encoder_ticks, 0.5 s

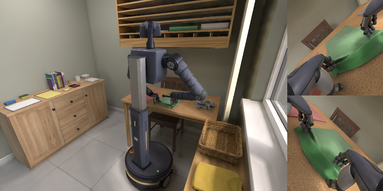R joints 20 39 -85 110 -22 -50 74, 341 -56 62, 14 8 -99, 87 47 17, 52, tips 15 14 124, 21 80 125, 4 80 125, -12 79 122, -29 80 110. L joints 27 41 -106 115 -28 -84 111, 296 138 62, 17 2 -99, -98 -7 -17, 50, tips 15 -15 124, 21 -81 124, 4 -78 125, -12 -79 122, -29 -78 110. Torso joints 812. Base. Camera -895 -838 788, 66 65 -39, 69 -72 -3
2278,2496,1079,3301,1795,1475,2888,52,15,14,124,21,80,125,4,80,125,-12,79,122,-29,80,110,2358,2517,847,3361,1724,1094,3309,50,15,-15,124,21,-81,124,4,-78,125,-12,-79,122,-29,-78,110,812,0,0,2048

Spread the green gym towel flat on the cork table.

2229,2506,1090,3308,1694,1488,2932,50,15,14,124,21,79,125,4,80,125,-12,80,122,-28,81,109,2332,2510,835,3353,1657,1067,3328,51,15,-13,124,21,-80,125,4,-80,125,-12,-80,122,-28,-82,109,812,0,0,2048
